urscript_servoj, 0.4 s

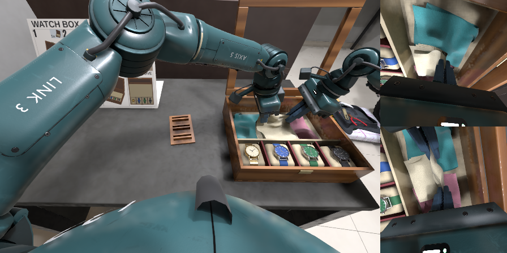R joints 74 58 -73 88 -81 81 -67, 506 -279 56, 4 36 -93, 99 7 7, 3. L joints 105 -18 -123 55 -52 52 155, 495 -193 56, 10 -29 -95, 99 7 8, 3. Torso joints 256. Base. Head 6 49. Camera 107 8 431, 66 7 -75, 10 -100 0
servoj([1.2882, 1.0127, -1.2712, 1.5437, -1.4178, 1.4086, -1.1715]) # right
rq_move(247) # right
servoj([1.8379, -0.3226, -2.1404, 0.9682, -0.9006, 0.9137, 2.7023]) # left
rq_move(247) # left
set_torso([0.256])
set_base([0.000, 0.000, 0.0000])
set_head([0.0997, 0.8513])

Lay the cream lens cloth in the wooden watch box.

servoj([1.2693, 1.0101, -1.2698, 1.5391, -1.4389, 1.3613, -1.1893]) # right
rq_move(255) # right
servoj([1.8327, -0.3324, -2.1682, 0.9659, -0.9265, 0.8770, 2.7171]) # left
rq_move(242) # left
set_base([0.000, 0.000, -0.0001])
set_head([0.1010, 0.8511])
